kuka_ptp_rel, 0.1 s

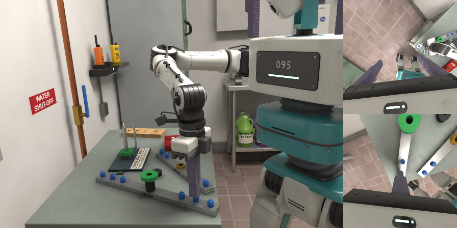R joints 97 18 -105 97 95 -76 -40, 429 -35 53, 1 0 -100, -88 -47 -1, 0. L joints 156 31 -119 79 141 -111 60, 379 206 456, 0 -1 -100, 29 -96 1, 128. Torso joints 362. Base. Camera 787 524 459, -46 -85 -27, -87 49 -6

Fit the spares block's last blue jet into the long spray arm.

R: PTP_REL {A1 -0.52, A2 -0.20, A3 -0.26, A4 -0.14, A5 -0.51, A6 0.38, A7 0.17}
L: PTP_REL {A1 -0.02, A2 -0.04, A3 0.00, A4 -0.08, A5 0.00, A6 -0.03, A7 -0.03}
